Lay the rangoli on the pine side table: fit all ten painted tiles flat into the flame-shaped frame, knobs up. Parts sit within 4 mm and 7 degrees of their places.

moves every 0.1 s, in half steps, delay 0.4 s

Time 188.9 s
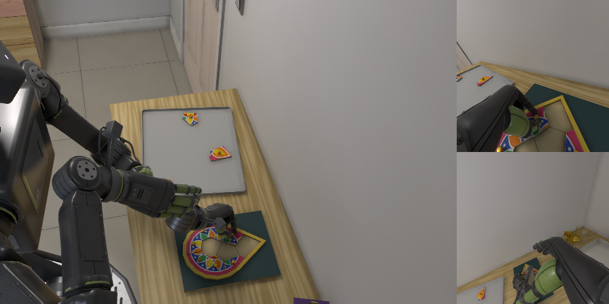C550 R484703398527568568590506458096t515488623i521606624m504606625r487607622l472604602e458688304 L523807429544588483454505411003t516467625i516442626m506456565r490458558l478459552e435770469

L498486500t498511500i499493499m500499504r500500504l500500503e507496505
L498474504t499507500m500499505r500501503l500501503e507494511
L499462510500504498500t500498500i500498499m500499504r500500502
L496456523500508500500m500502505r500500502l500500502
L494460541498514500500m500502504r500500502l500500502
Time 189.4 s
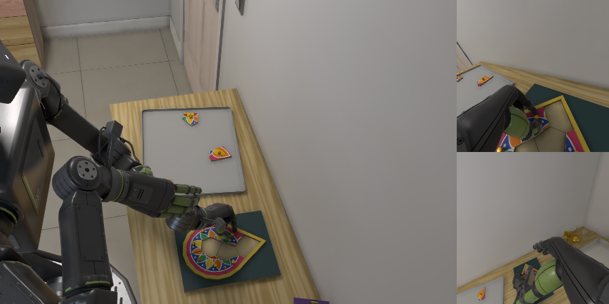C550 R484703398527568568590506458096t515488623i521606624m504606625r487607622l472604602e458688304 L523807430544588483454505411010t516472624i515438626m506456565r490458558l478459553e435770469

L492468561498520500500t500498500i500501500m500501504r500500502
L489482584498524500500r500500502l501500502e472490597
L486492596498526500500r500500502e463484610
L485496602498526500500e457476609
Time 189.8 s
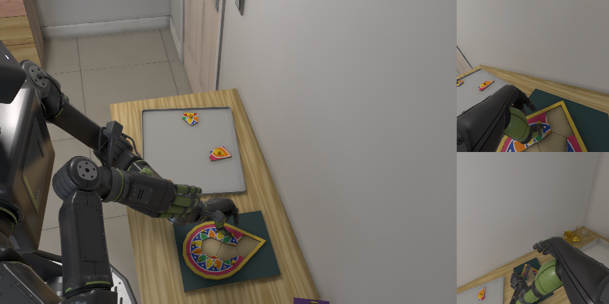C550 R484703398527568568590506458096t515488623i521606624m504606625r487607622l472604602e458688304 L523800432544588481452506413017t515476624i515432625m506455571r490458561l478460556e436769473

L485496604498526502500r500501501l500501501e453468603
L487496604498526502500r500501501e452458598
L487498604498526500500e451452592
L485498604500524500500r500501501e455444585
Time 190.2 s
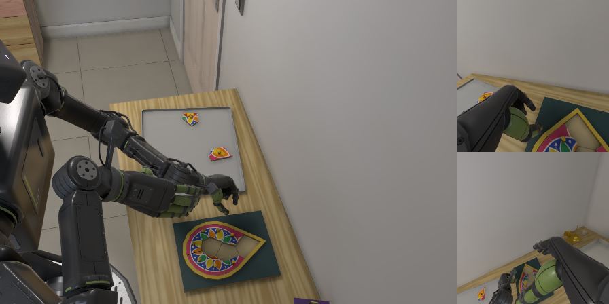C550 R484703398527568568590506458096t515488623i521606624m504606625r487607622l472604602e458688304 L521796448539588473437504422015t515474624i515433625m506456574r490458564l478460558e430767493

L485500604500524502500
L487502604498526502500
L487504602498526502500
L486508600498526500500
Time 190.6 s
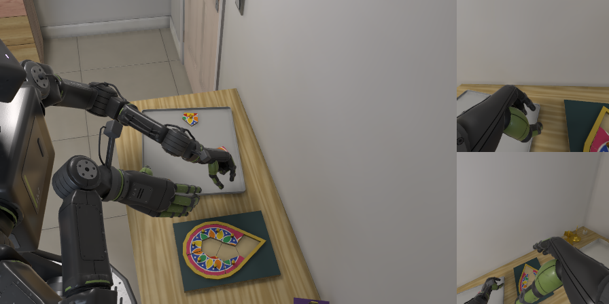C550 R484703399527568568590506458096t515488623i521606624m504606625r487607622l472604602e458688304 L518796470532588465423503436015t515474625i515433625m506456574r490459565l478461559e419758514

L486510594498524500500
L487512586500522502500
L491512569500520502500
L493512551500516500500
